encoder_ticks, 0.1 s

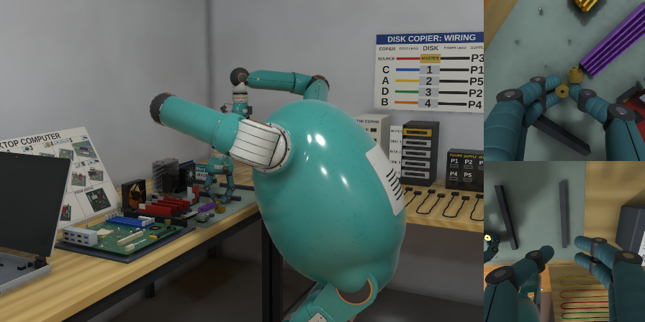R joints 101 110 -55 123 -66 97 -43, 382 -363 180, 0 0 -100, -8 -100 0, 24, tips 0 -21 146, 12 20 147, -12 20 147. L joints 132 17 -93 95 -80 71 140, 368 -144 19, 5 0 -100, 81 59 4, 8, tips 0 13 145, 12 -12 147, -12 -11 147. Torso joints 377. Base. Camera -416 1470 500, 39 -90 -19, -92 -40 -1
3201,3296,1421,3442,1291,3149,1555,24,0,-21,146,12,20,147,-12,20,147,3553,2239,986,3129,1133,2853,3641,8,0,13,145,12,-12,147,-12,-11,147,377,0,0,2048

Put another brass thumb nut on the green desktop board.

3210,3263,1442,3488,1287,3136,1567,24,0,-21,146,12,20,147,-12,20,147,3566,2248,1000,3132,1148,2866,3637,0,0,3,142,12,-4,144,-12,-5,144,377,0,0,2048
